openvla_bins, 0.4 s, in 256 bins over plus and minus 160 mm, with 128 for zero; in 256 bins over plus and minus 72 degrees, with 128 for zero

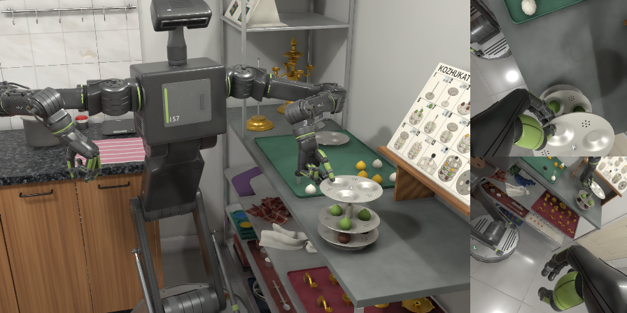R -421 52 1434, -22 92 34, 96 14 23, 18, tips 15 31 124, 23 63 126, 6 63 125, -10 40 66, -21 39 60. L 279 67 1527, 52 64 -57, 20 -73 -65, 0, tips 15 -43 122, 23 -54 124, 6 -55 124, -10 -43 56, -22 -42 51. Base. Camera 800, -1 -93 -37

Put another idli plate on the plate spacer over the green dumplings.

128 128 128 128 128 128 46 128 128 128 128 128 128 128 128 128 128 128 128 128 128 128 130 129 126 128 128 128 0 128 127 127 128 128 128 128 128 128 128 128 128 128 128 128 128 128 128
